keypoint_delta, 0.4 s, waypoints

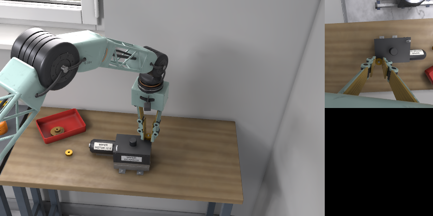R 1 1117 1139, 0 100 0, -97 0 25, 26. Camera 1237, 3 65 76, 100 -5 0

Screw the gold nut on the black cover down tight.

R500499500518499495482499505
